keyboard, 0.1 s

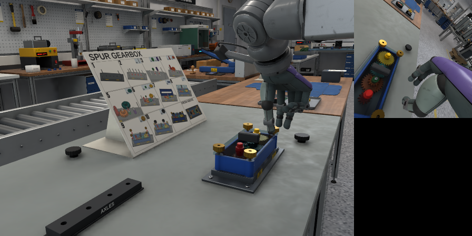R 203 168 578, 1 100 0, 72 0 69, 34, tips 15 23 122, 24 72 123, 6 72 123, -9 31 78, -18 32 70. Base. Camera 1137, -1 25 97, 100 2 0

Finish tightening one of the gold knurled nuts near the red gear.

> a5 f1 s3 q4
